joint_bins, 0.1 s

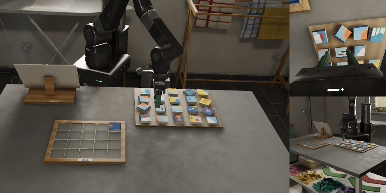R joints -60 45 75 0 60 129, 394 448 67, 0 -1 -100, -93 -36 0, 55. Torso joints 456. Base. Camera 1543 732 862, -80 -24 -55, -32 94 6

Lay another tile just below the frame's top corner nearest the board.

126 129 129 128 127 130 128 128 128 128 128
